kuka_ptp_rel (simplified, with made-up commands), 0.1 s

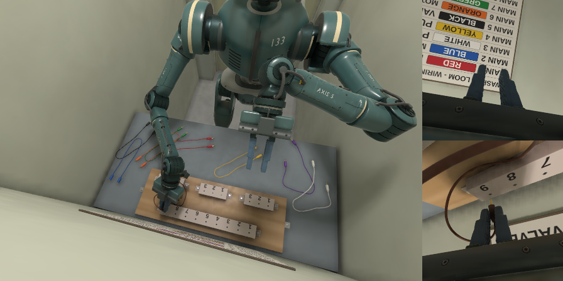R joints 41 29 -48 82 14 -68 56, 631 -241 79, 64 -17 -75, 26 97 0, 10. L joints 96 24 -69 114 47 -104 75, 511 58 450, 82 0 -57, 0 100 1, 22. Torso joints 454. Base. Camera 676 18 906, -41 -16 -90, -24 97 -6

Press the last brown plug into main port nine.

R: PTP_REL {A1 -0.19, A2 -0.23, A3 -0.09, A4 -0.53, A5 -0.30, A6 0.50, A7 0.12}
R: GRIP(0.1)
